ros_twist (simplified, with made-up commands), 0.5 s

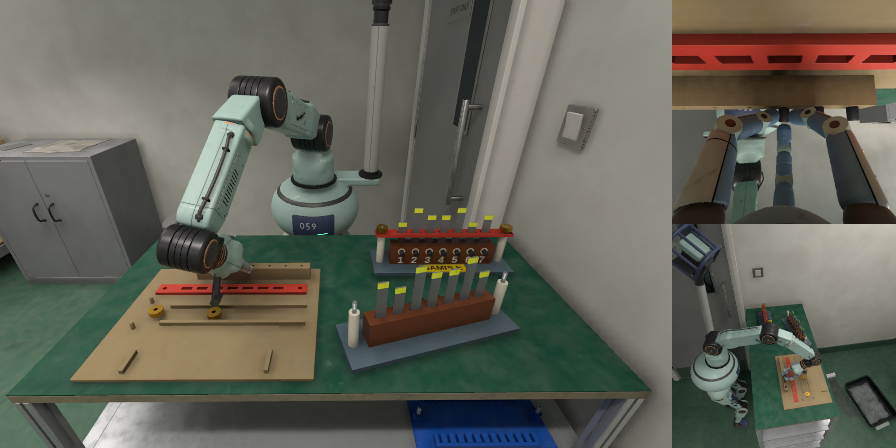R 409 -170 62, -78 0 -62, -31 -86 40, 11, tips 0 -15 146, 12 8 146, -10 6 145. Base. Camera 1039 66 493, -88 1 -47, 1 100 0

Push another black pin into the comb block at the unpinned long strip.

twist: {linear: {x: 0.000, y: 0.000, z: 0.053}, angular: {x: 0.00, y: 0.00, z: 0.00}}
gripper: {position: 0.000}
thumb: {thumb_x: 0.000, thumb_y: 0.002, thumb_z: -0.001}
index: {index_x: -0.001, index_y: -0.003, index_z: -0.001}
middle: {middle_x: 0.000, middle_y: 0.000, middle_z: 0.000}
cmd_vel: {linear: {x: 0.000, y: 0.000}, angular: {z: 0.000}}
